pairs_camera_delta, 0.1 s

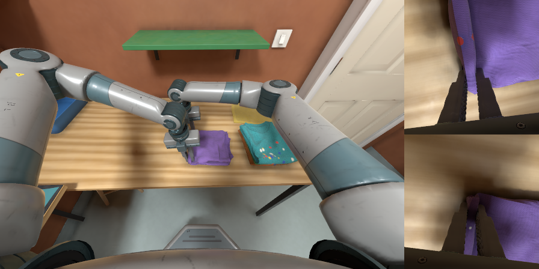R -54 1 711, 14 65 75, 99 -9 -10, 14. L -55 110 616, 14 65 75, 99 -9 -11, 14. Base. Head 0 49. Camera 556, 0 -66 -75

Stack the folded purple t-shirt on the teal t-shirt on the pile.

R: position x=+3 y=+2 z=+2 rotation rx=-0.1 ry=+0.0 rz=+0.0 grip=-7 | L: position x=+3 y=+1 z=+3 rotation rx=-0.1 ry=+0.0 rz=+0.0 grip=-7 | base forward=+0 left=+0 turn_left=+0.0 | head pan=-0.1 tilt=+0.0
